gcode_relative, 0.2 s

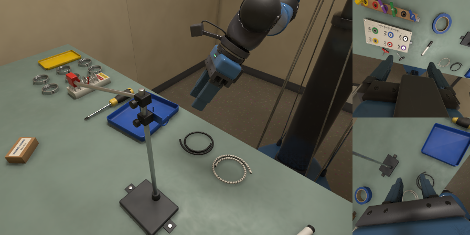R 550 -224 201, 40 -33 -85, -76 -64 -10, 45. L 682 216 332, 0 0 -100, 0 -100 0, 94. Camera 930 24 530, -58 -49 -65, -63 78 -1

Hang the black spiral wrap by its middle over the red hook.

T1 G91 G1 X-18.2 Y-2.8 Z-39.1 A-6.4 B-1.7 C-4.3 S37.5
